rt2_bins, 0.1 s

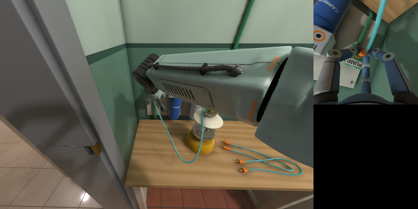R 564 251 252, 69 5 -72, -7 100 0, 11, tips 0 -20 145, 6 7 146, -9 6 148. Base. Camera 111 213 523, 82 3 -57, 4 -100 0

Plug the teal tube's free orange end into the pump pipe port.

0 129 128 128 128 128 128 255 128 128 128 128 128 128 128 128 128 128 128 128
